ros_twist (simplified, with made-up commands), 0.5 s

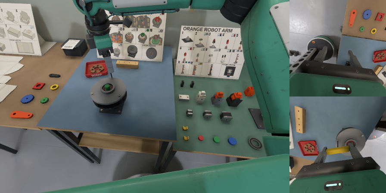R 561 75 186, 2 0 -100, -97 -23 -2, 71. L 401 398 235, 0 0 -100, 96 -27 0, 70. Base. Camera 131 -8 485, 63 -9 -77, -14 -99 0

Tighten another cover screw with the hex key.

right_twist: {linear: {x: 0.003, y: 0.000, z: 0.005}, angular: {x: -0.04, y: 0.01, z: 2.00}}
right_gripper: {position: 0.061}
left_twist: {linear: {x: 0.000, y: 0.000, z: 0.000}, angular: {x: 0.00, y: 0.00, z: 0.00}}
left_gripper: {position: 0.070}
cmd_vel: {linear: {x: 0.000, y: 0.000}, angular: {z: 0.000}}
